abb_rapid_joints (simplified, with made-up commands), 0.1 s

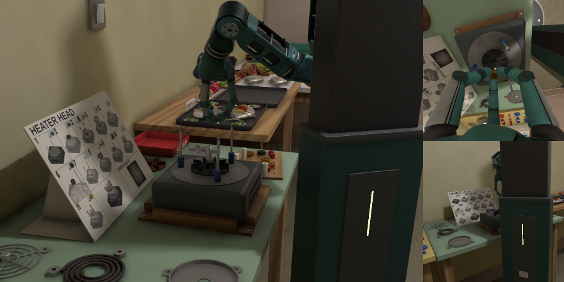R joints -91 -8 132 -41 -108 -124, 143 243 221, 0 -1 -100, -96 -27 0, 10, tips 0 -13 151, 12 7 151, -11 6 152. Torso joints 839. Base. Camera -956 555 517, 92 -26 -30, -27 -96 1
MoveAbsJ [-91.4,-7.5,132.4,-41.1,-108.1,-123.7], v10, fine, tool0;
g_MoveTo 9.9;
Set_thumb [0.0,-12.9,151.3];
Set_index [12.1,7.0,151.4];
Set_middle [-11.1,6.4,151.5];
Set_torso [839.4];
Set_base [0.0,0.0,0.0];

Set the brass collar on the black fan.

MoveAbsJ [-95.1,-8.0,128.8,-38.4,-102.8,-123.4], v200, fine, tool0;
g_MoveTo 0.0;
Set_thumb [0.0,-4.7,147.2];
Set_index [0.7,0.6,145.1];
Set_middle [0.5,-0.6,144.7];
Set_base [-0.1,0.0,0.0];
